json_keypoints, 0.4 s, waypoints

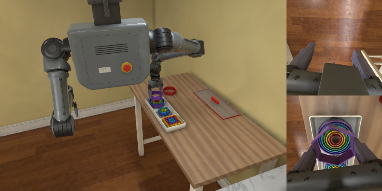R 384 -290 951, 0 0 -100, 33 -94 0, 85. L 231 317 971, 0 0 -100, 0 -100 0, 94. Base. Camera -957 14 1753, 85 -13 -51, -18 -98 -5
{"right": {"points": [384.0, -289.4, 1071.2, 366.3, -240.1, 951.0, 401.2, -339.5, 951.3]}, "left": {"points": [231.4, 316.6, 1091.3, 231.3, 259.5, 971.3, 231.3, 373.5, 971.2]}, "base": [0.0, 0.0, 0.000]}

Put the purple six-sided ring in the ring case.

{"right": {"points": [273.9, -310.2, 1056.2, 263.4, -260.8, 935.9, 282.9, -361.0, 936.5]}, "left": {"points": [231.1, 316.4, 1091.2, 231.1, 259.4, 971.2, 231.1, 373.4, 971.2]}, "base": [0.0, -0.1, 0.000]}
